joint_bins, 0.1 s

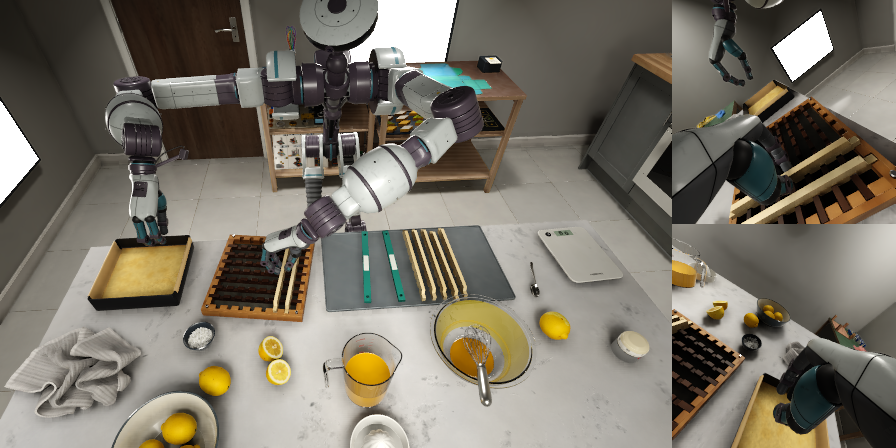R joints 118 89 -81 113 73 -68 35, 649 -538 179, 0 -1 -100, 99 -14 0, 15, tips 21 40 153, 30 75 154, 6 76 155. L joints 133 11 -117 86 -40 36 127, 695 -217 59, 2 -6 -100, 15 99 -6, 5, tips 21 -46 153, 30 -71 154, 6 -72 155. Torso joints 424. Base. Camera 1414 -140 913, -71 8 -70, 10 99 0

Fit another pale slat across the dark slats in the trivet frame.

128 128 128 128 128 128 128 31 128 128 128 128 128 128 128 128 128 126 128 129 126 129 129 126 0 128 128 128 128 128 128 128 128 128 128 128 128 128
